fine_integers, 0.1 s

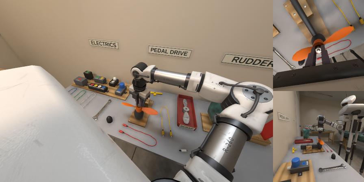R 548 319 154, 1 0 -100, 7 -100 0, 16. Base. Camera 234 57 601, 57 51 -64, 67 -74 0
54838,31895,15386,31364,1178,86,1606,0,0,0

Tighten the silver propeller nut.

54622,31866,15391,30787,-6040,73,1117,-13,-12,0
